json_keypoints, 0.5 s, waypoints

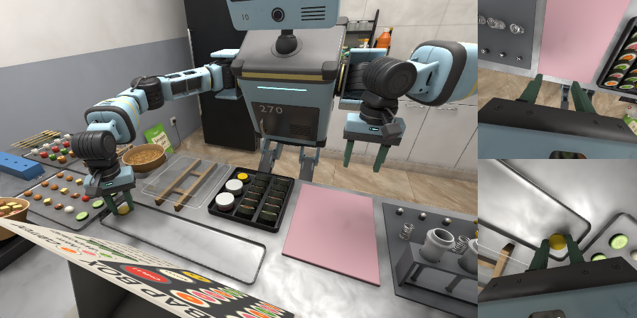R 661 -327 819, 1 0 -100, 71 -71 0, 33. L 411 268 948, -1 0 -100, 1 -100 0, 56. Base. Camera 948 187 1273, -76 -36 -54, -40 92 -5
{"right": {"points": [659.6, -328.0, 939.4, 642.0, -308.9, 819.3, 679.3, -346.1, 819.4]}, "left": {"points": [411.8, 268.6, 1067.8, 410.8, 230.2, 947.8, 410.4, 306.6, 947.7]}, "base": [0.0, 0.0, 0.000]}

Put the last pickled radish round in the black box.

{"right": {"points": [657.1, -325.8, 961.5, 640.5, -307.4, 841.5, 675.8, -343.0, 841.6]}, "left": {"points": [411.8, 268.6, 1067.8, 410.8, 230.2, 947.9, 410.3, 306.6, 947.7]}, "base": [-0.1, 0.1, 0.000]}
